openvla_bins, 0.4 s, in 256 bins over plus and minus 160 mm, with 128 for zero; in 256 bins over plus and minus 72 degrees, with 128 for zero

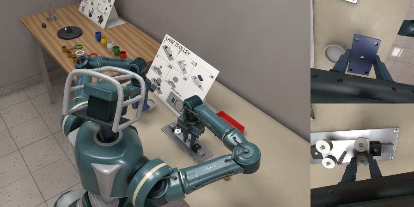R 147 163 1326, 0 77 64, 72 45 -53, 27. L -74 1 1428, 0 76 65, -81 38 -45, 54. Base. Camera 1029, 0 -76 -65

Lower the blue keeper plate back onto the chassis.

127 128 128 127 128 128 92 128 128 128 128 128 128 97 128 128 128
